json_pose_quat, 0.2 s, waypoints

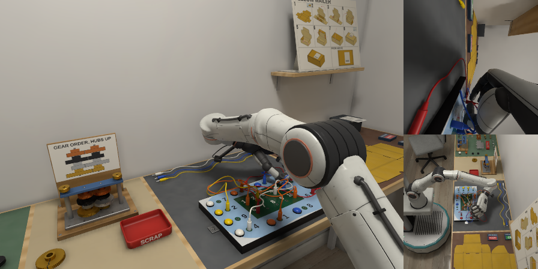R 559 -258 43, -80 -21 -57, 18 -98 12, 0, tips 24 51 154, 26 83 156, 9 63 101, -14 58 87, -31 57 79. Base. Camera 90 313 419, 84 -44 -31, -48 -88 -3
{"arm": {"position": [0.559, -0.258, 0.043], "rotation": [0.094, 0.883, 0.053, -0.456], "gripper": 0.000, "thumb": [0.024, 0.051, 0.154], "index": [0.026, 0.083, 0.156], "middle": [0.009, 0.063, 0.101], "ring": [-0.014, 0.058, 0.087], "little": [-0.031, 0.057, 0.079]}, "base": [0.000, 0.000, 0.000]}

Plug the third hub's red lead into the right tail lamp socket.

{"arm": {"position": [0.556, -0.259, 0.050], "rotation": [0.095, 0.884, 0.053, -0.455], "gripper": 0.005, "thumb": [0.025, 0.047, 0.155], "index": [0.025, 0.085, 0.157], "middle": [0.009, 0.061, 0.105], "ring": [-0.014, 0.059, 0.090], "little": [-0.031, 0.057, 0.081]}}
